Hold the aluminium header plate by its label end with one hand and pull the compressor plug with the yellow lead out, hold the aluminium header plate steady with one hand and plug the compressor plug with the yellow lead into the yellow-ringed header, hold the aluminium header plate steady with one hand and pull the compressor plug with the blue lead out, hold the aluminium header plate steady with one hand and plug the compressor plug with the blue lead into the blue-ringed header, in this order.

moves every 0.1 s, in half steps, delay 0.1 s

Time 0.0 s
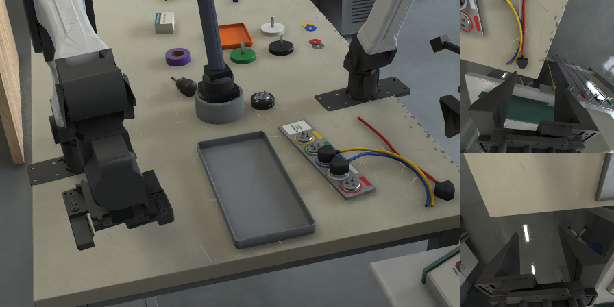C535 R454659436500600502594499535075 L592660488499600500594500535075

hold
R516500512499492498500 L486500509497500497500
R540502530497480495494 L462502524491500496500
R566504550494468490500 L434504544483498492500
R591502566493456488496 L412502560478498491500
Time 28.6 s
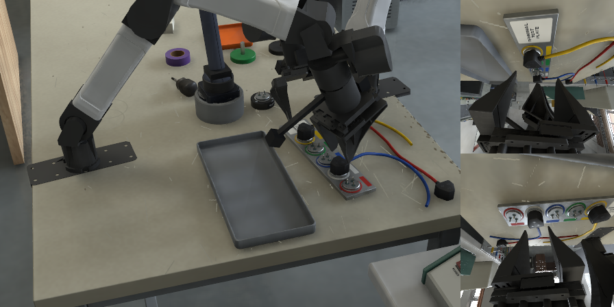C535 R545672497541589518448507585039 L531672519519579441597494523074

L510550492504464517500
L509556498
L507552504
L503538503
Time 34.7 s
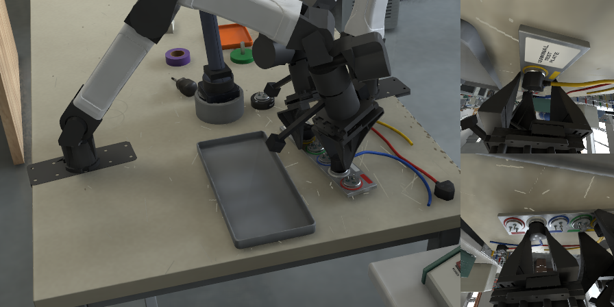C535 R545676496547588511448517584029 L532685519522582448591503542059

R546402513542488469500
R533412516527494506500
R528416504492500519500
R528414496464506506500
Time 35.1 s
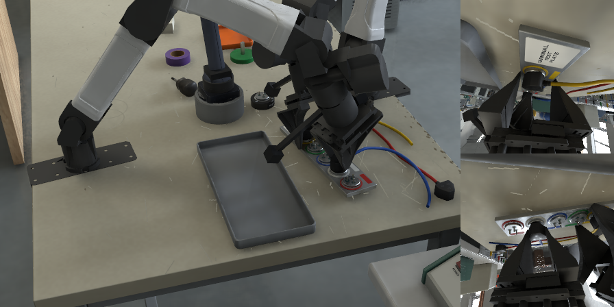C535 R545676497540588526447500584029 L532685519522582447591503541059

R543402492455504463500
R558390491470500427500
R560386500507492415500
R557388509536486426500
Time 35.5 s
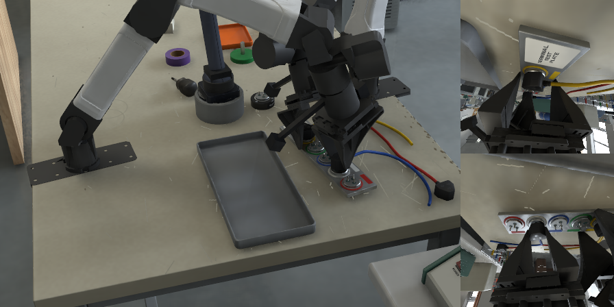C535 R545675496547588511448518584029 L532685519522582448591503542059

R544402514542488469500
R531414517529492507500
R525424508493500521500
R515470495462508520500
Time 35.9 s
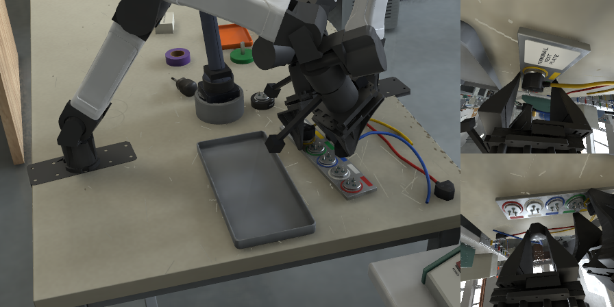C535 R549663497549584525447506584029 L532685519522582448591503542060

R514506493456508494500
R526510496472502461500
R522496503508490448500
R511476515534482459500 L554568603554502482500
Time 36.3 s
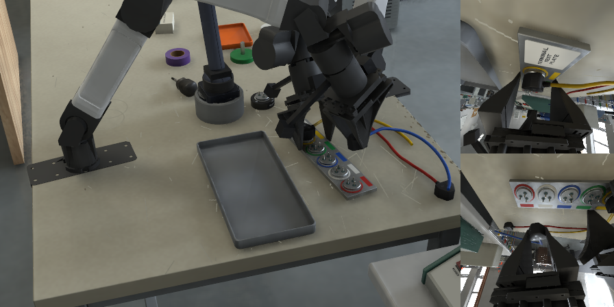C535 R552666496556582508451525583029 L532685519522582448591503542059

R496482509528490492500 L543556580542502485500
R482506498505502524500 L532542557531502489500
R483510494493504529500 L532542555529502490500
R494512490492504519500 L532544557529502488500
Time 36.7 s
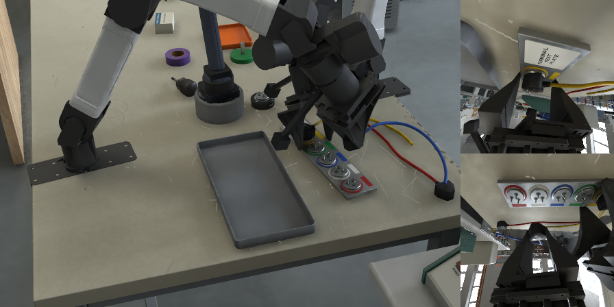C535 R550666498556580521447515584029 L531684518521582446591504542059

R499512498
hold
hold
hold
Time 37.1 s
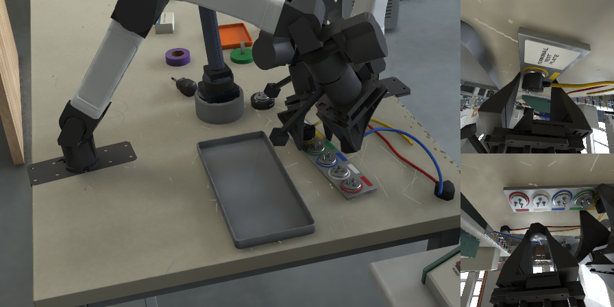C535 R549666496552583518448514584029 L531684518521582446591505542059

hold
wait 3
R504510499505500503500 L527540551527502490500
R505514495510500502500 L520532546525502491500
R503516497514500503500 L516526537520502494500
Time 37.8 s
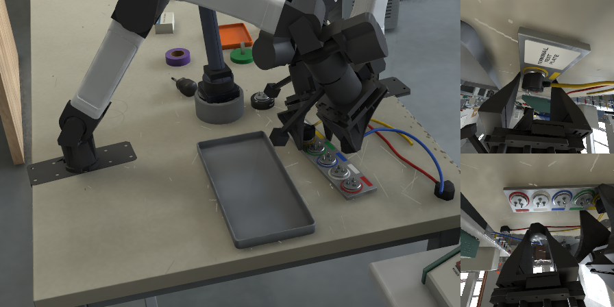C535 R549667496552583518448514584029 L531684518521582446591505542059

R503514495514500503500 L513518526515502495500
R504508493 L507508514507500497500
R503504495506502499500 L503498503502500499516
R503502497 L502496499500500498500
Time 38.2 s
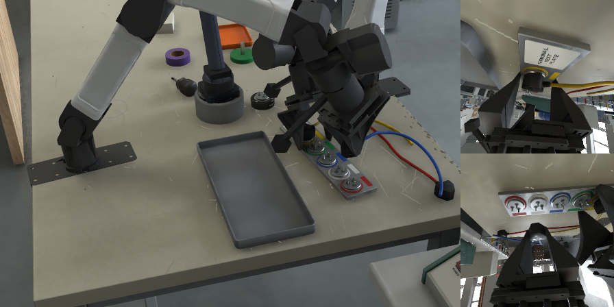C535 R549669496550583524447507585029 L531684517521581446591505542059

L502496499
L502494499500500500500
R502502500 L502490499
R493496511503510497500 L499462498500500502500
R484490525504520493500 L494434499499500504500
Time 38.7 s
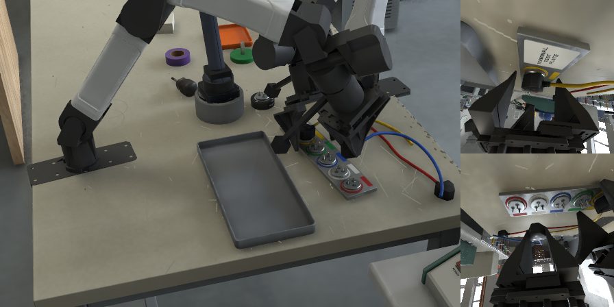C535 R549669496551583525448507585029 L532683517521581446591505542075

R471488528502532499500 L485420511503502507500
R466480533499540506500 L478432532508502508500
R473474535496544509500 L469462563519502508500
R480476532494542509500 L464490584527502508500
